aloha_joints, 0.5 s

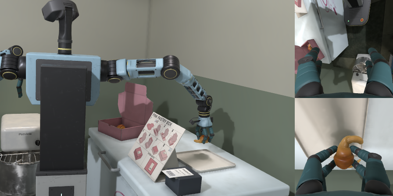R joints 60 116 -113 69 124 -45 -72, 74 -753 101, 2 -12 -99, 98 18 0, 26, tips 19 -21 131, 19 21 131, -19 21 131, -19 -21 130. L joints 48 69 -33 136 104 -92 -28, 332 168 309, -1 -38 -92, 2 92 -38, 112, tips 19 66 131, 19 -66 131, -19 -66 131, -19 66 131. Torso joints 834. Base. Camera -1507 -7 612, 95 -25 -17, -24 -97 6
[0.842, 1.206, -0.584, 2.377, 1.810, -1.600, -0.496, 1.00, 0.019, 0.066, 0.131, 0.019, -0.066, 0.131, -0.019, -0.066, 0.131, -0.019, 0.066, 0.131, 1.045, 2.030, -1.971, 1.204, 2.173, -0.786, -1.255, 0.24, 0.019, -0.021, 0.131, 0.019, 0.021, 0.131, -0.019, 0.021, 0.131, -0.019, -0.021, 0.130, 0.834, 0.000, 0.000, 0.000]

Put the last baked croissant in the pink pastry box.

[0.843, 1.205, -0.584, 2.378, 1.810, -1.600, -0.495, 1.00, 0.019, 0.066, 0.131, 0.019, -0.066, 0.131, -0.019, -0.066, 0.131, -0.019, 0.066, 0.131, 0.868, 2.219, -1.522, 1.726, 1.900, -0.895, -1.239, 0.09, 0.019, -0.020, 0.131, 0.019, 0.018, 0.130, -0.019, 0.017, 0.130, -0.019, -0.016, 0.129, 0.834, 0.000, 0.000, 0.000]
